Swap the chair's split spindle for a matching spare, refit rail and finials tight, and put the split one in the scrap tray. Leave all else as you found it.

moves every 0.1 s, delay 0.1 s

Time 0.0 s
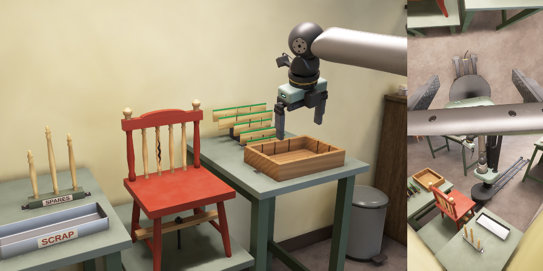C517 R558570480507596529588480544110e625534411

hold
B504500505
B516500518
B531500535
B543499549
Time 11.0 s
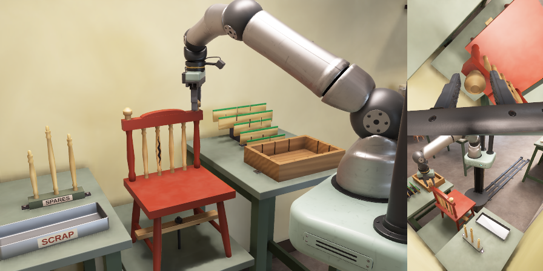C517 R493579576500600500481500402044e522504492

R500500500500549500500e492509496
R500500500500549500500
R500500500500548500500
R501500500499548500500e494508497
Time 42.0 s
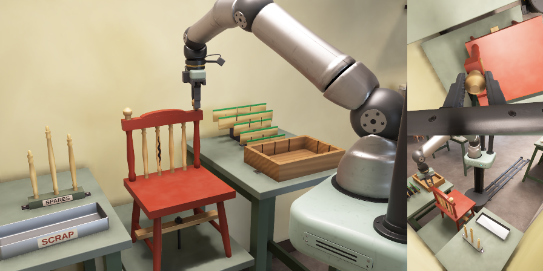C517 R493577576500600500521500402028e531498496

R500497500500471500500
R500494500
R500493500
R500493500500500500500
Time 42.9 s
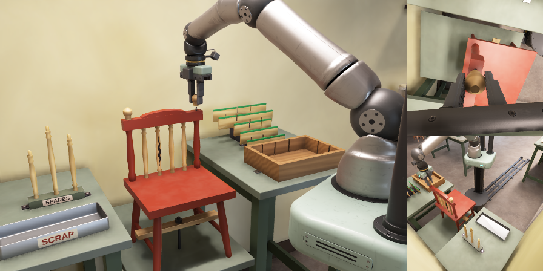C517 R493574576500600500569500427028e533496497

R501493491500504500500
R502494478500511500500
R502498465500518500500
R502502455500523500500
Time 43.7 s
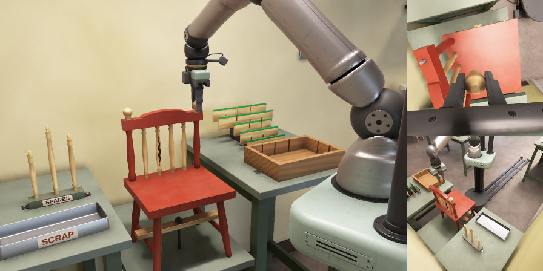C517 R494576552499600501528501404028e532483478

R500548496500520500500
R499550500500518501500
R500551500500518500500e480526507
R500550500500518500500e480528507
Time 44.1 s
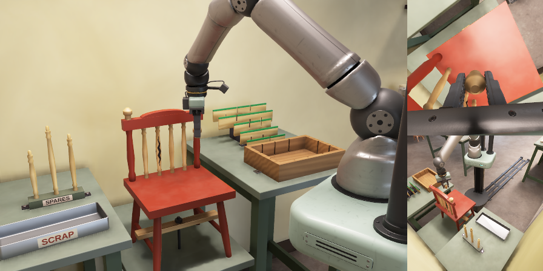C517 R494597549500600500496500400028e525491479

R500550500501518500500e482529508
R500548501500517500500e485529509
R500544500500516501500e487528509
R500534500500512501500e490522507
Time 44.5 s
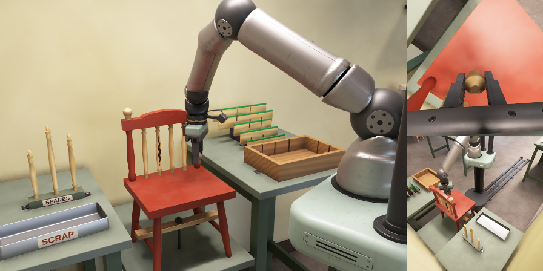C517 R494620549501600500469500405028e517504483

R500524500500507500500e494515506
R500515500
R500509500
R500504500
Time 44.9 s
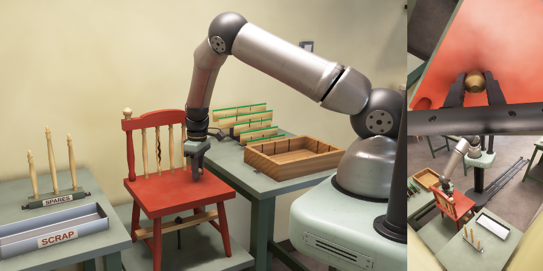C517 R494631549500600500457500410028e514511486

R500501500500500500518
hold
R500501500
hold
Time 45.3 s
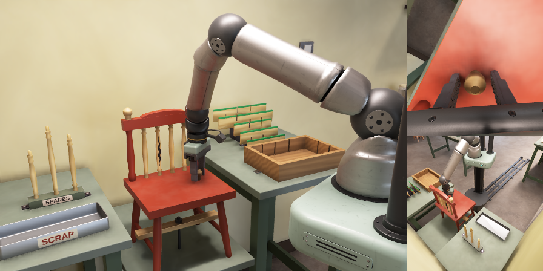C517 R494633549500600500457500410046e514512486

hold
hold
R500493500
R500486500
R500474500500501500500
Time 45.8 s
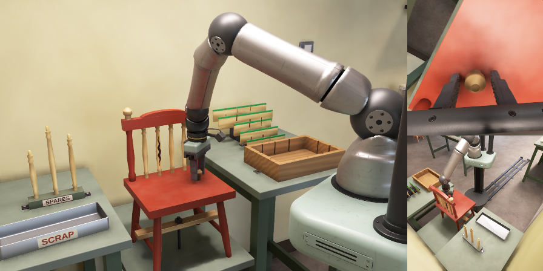C517 R494630549500600500457500410046e514511486

R500463500500503500500
R500455499500506501500e508475484
R500451500500510501500
R500450500500512501500
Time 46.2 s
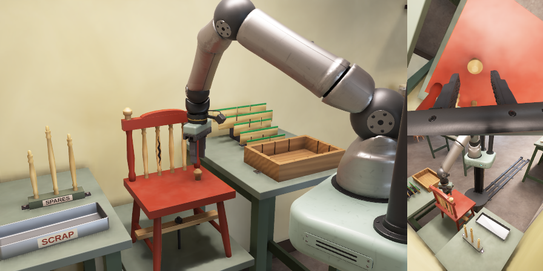C517 R494614549499600500451500413046e517502481

R500449500500512501500
R500450500500512501500
R499450500500513501500e509482485
R497450500499514501500
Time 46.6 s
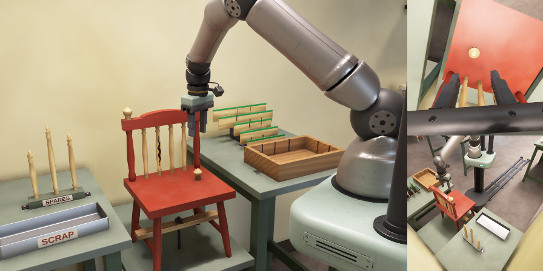C517 R494591549497600501435499424046e523491474

R491451499499515501500
R481457500500519501500
R469465499500523502500
R458478499499524502500
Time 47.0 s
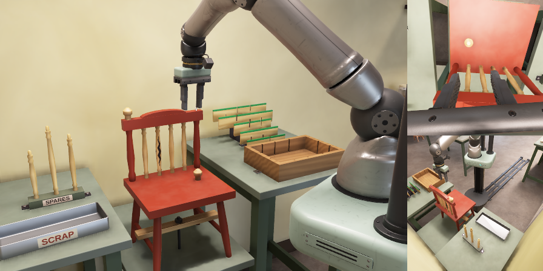C517 R488570549496600501417497444046e525486469

R452489499499524502503
R448497499500524503500e478528504
R448499499500524503500e479531506
R449499499500524503500
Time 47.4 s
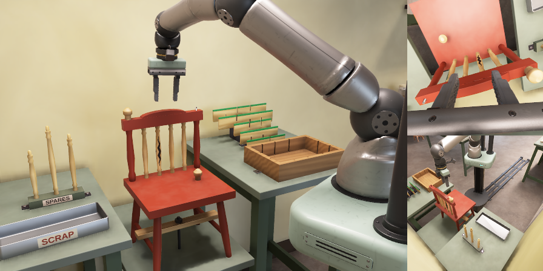C517 R466565549493600503403494478049e518495469

R450499500500523503500
R453499500500521502500
R458500500500519502500
R469500500500514502500
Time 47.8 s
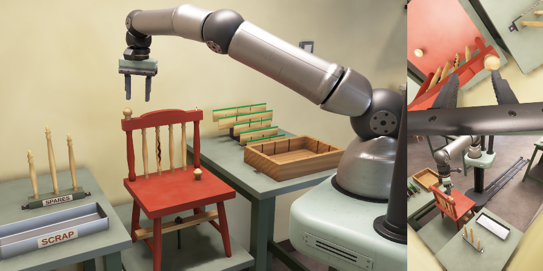C517 R445565549492600506401491511049e511510477

R482500500500508502500
R492500500
R497500500500501501500
hold
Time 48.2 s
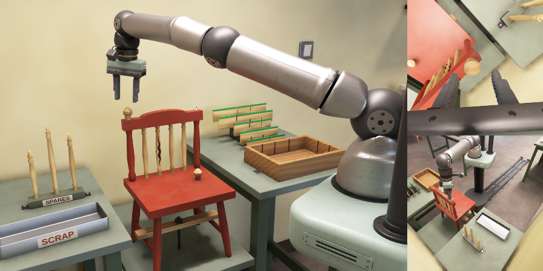C517 R438565549491599507403490522049e510519485

hold
R500503500499503500500
R500507500499507500500
R501514500498513500500
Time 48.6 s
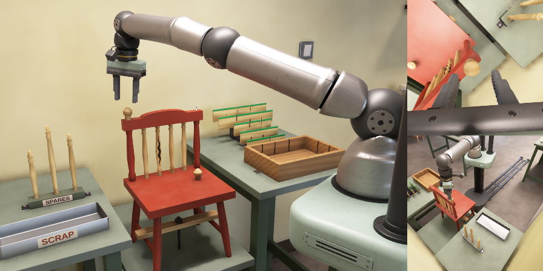C517 R438565549491599506404490524049e510519486

R501520500498517500495
R501522500498518499500
R500521500498517499500
R500516500498513500500
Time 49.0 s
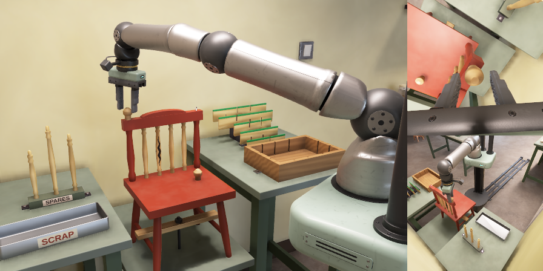C517 R438573549493600505412491546044e509522484

R500511500499512500500
R500505500498524501500
R500501500497538502497
R501500500497545502500
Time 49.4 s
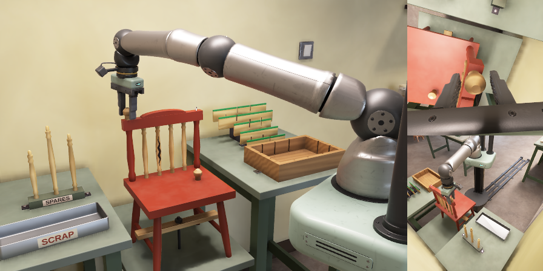C517 R438578549494600504428492569044e508524484

R500500500497546502500e497504496
R499500500497546502500
R500500500497543502460
R500500500498527501500
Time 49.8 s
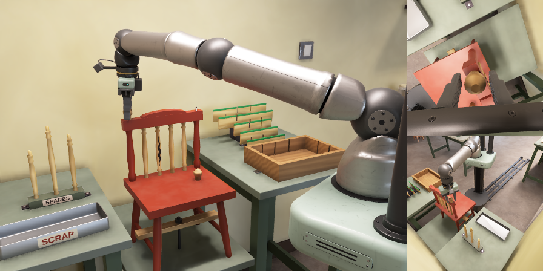C517 R438578549493600504497496600029e507526484

hold
hold
hold
hold
R500500500501478499500
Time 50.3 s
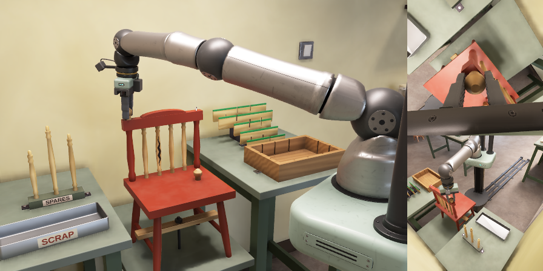C517 R438578549494600505513496599028e507526483

R500500500502456498500
R501500500504448498500
R501500501505448498500
R501499501506448498500
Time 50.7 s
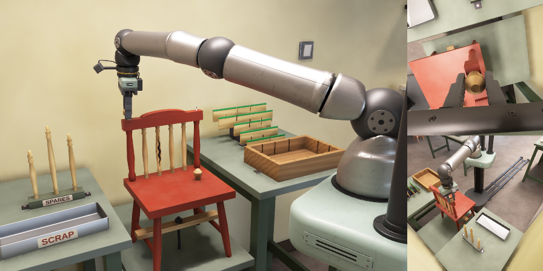C517 R438578549493600502462495592028e508525485

R500499501507448498500e498498493
R500499501507448499500
R500499501506447499500
R500499501505447499500
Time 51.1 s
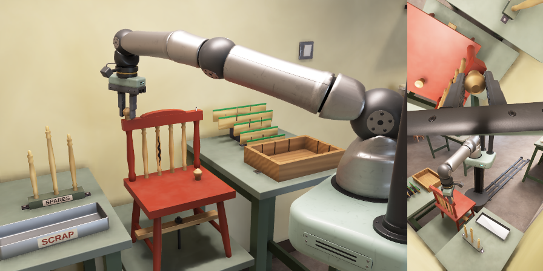C517 R438578548494600503407494537028e508525486

R500499501505448499500
R500499501505448498500
R500499501505448497500
R500499501505448497500
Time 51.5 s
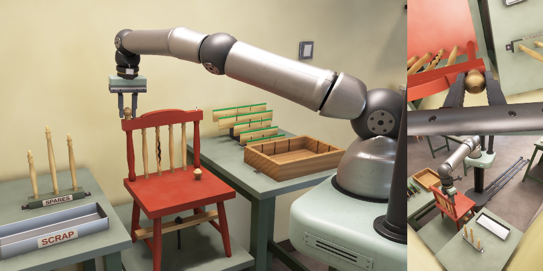C517 R438578548492600503409494458028e509523486

R500499501506448497500e499500497
R500499501507448496500
R500499501508448496500
R500499501507448497500
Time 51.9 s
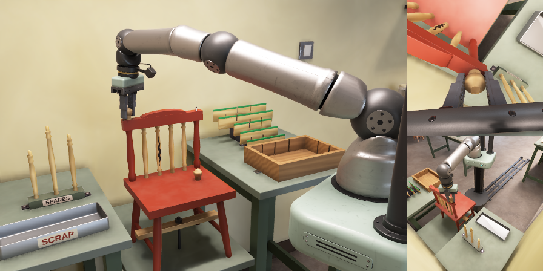C517 R438578548492600501466499406028e510522487

R500499501507448498500
R500499501507448498500
R500499501508448498500
R500498501507448499500
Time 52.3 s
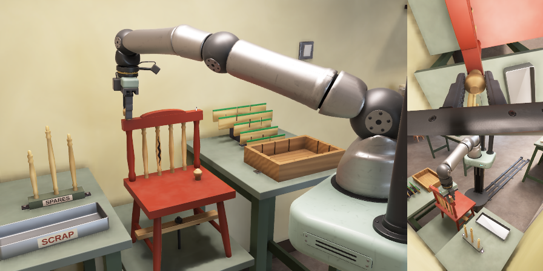C517 R438579549494600501544504410028e511523489

R500498500506448499500e500493493
R500498500506448500500
R500498500506448500500
R500498500505448499500
